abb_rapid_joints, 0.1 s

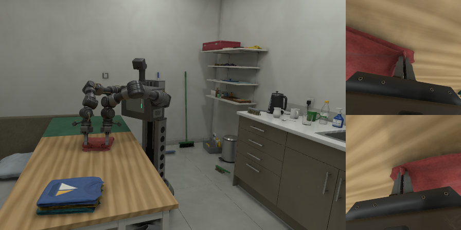R joints 104 -9 -122 63 -54 22 34, 631 33 42, 14 13 -98, -71 -68 -19, 4. L joints 110 11 -120 103 -68 4 144, 536 136 42, 16 11 -98, 56 81 19, 4. Torso joints 626. Base. Camera 1499 1398 592, -79 -58 -21, -60 80 4
T_ROB_R: MoveAbsJ [104.3,-8.7,-122.4,62.5,-54.4,22.1,34.3], vmax, fine, tool0;
T_ROB_R: g_MoveTo 4.2;
T_ROB_L: MoveAbsJ [109.7,11.4,-119.5,103.1,-67.5,3.9,143.8], vmax, fine, tool0;
T_ROB_L: g_MoveTo 3.9;
Set_torso [626.1];
Set_base [0.0,0.0,0.0];

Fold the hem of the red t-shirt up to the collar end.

T_ROB_R: MoveAbsJ [104.2,-12.2,-124.8,56.5,-55.9,27.3,31.7], vmax, fine, tool0;
T_ROB_R: g_MoveTo 4.6;
T_ROB_L: MoveAbsJ [109.5,14.7,-119.0,102.3,-64.9,6.5,139.2], vmax, fine, tool0;
T_ROB_L: g_MoveTo 4.5;
